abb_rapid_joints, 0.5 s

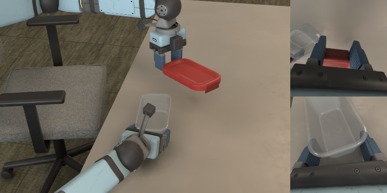R joints 54 -16 -68 52 -93 32 -48, 596 352 27, 9 92 -39, 100 -9 0, 80. L joints 58 67 -53 85 84 -93 -26, 601 575 114, 2 -12 -99, 64 77 -8, 49. Torso joints 171. Camera 858 -589 898, -22 76 -61, 97 24 -5
T_ROB_R: MoveAbsJ [53.8,-16.1,-68.5,51.9,-92.7,32.4,-48.2], vmax, fine, tool0;
T_ROB_R: g_MoveTo 80.5;
T_ROB_L: MoveAbsJ [57.5,67.4,-53.0,84.9,84.0,-93.0,-26.0], vmax, fine, tool0;
T_ROB_L: g_MoveTo 49.1;
Set_torso [171.0];

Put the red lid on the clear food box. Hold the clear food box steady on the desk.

T_ROB_R: MoveAbsJ [53.9,-16.2,-68.6,51.8,-92.8,32.5,-48.1], vmax, fine, tool0;
T_ROB_R: g_MoveTo 74.6;
T_ROB_L: MoveAbsJ [56.6,68.4,-55.3,90.3,85.5,-89.8,-55.7], vmax, fine, tool0;
T_ROB_L: g_MoveTo 39.1;
